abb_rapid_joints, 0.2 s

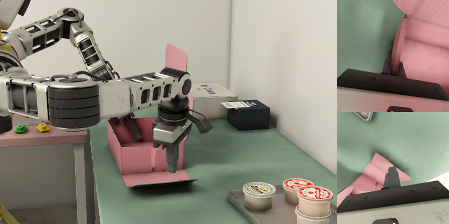R joints 102 70 -103 109 -80 79 -100, 416 -297 77, 5 18 -98, -68 -72 -16, 0. L joints 109 33 -125 122 58 -59 95, 447 114 27, 49 -5 -87, -9 -100 0, 9. Torso joints 340. Base. Camera 31 -1383 519, 31 91 -26, 95 -33 0
T_ROB_R: MoveAbsJ [102.3,70.2,-103.1,108.7,-80.0,78.8,-99.7], vmax, fine, tool0;
T_ROB_R: g_MoveTo 0.0;
T_ROB_L: MoveAbsJ [109.1,33.4,-125.2,121.8,57.8,-59.2,95.2], vmax, fine, tool0;
T_ROB_L: g_MoveTo 8.8;
Set_torso [340.1];
Set_base [0.0,0.0,0.0];

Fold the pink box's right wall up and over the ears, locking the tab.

T_ROB_R: MoveAbsJ [98.8,71.4,-103.5,106.3,-80.0,76.0,-113.4], vmax, fine, tool0;
T_ROB_R: g_MoveTo 0.3;
T_ROB_L: MoveAbsJ [108.3,33.6,-125.7,121.5,56.1,-58.8,95.7], vmax, fine, tool0;
T_ROB_L: g_MoveTo 0.0;
Set_base [-0.1,0.0,0.0];
